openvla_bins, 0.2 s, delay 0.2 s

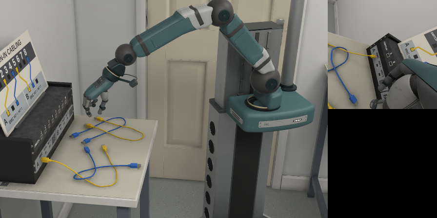R -244 12 1747, -12 80 59, -86 21 -47, 12, tips 15 28 124, 15 66 126, 7 44 74. Base. Camera 949, 1 -90 -44

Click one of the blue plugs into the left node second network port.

128 128 128 128 128 128 31 128 128 128 128 128 128 128 128 128 78 126 145
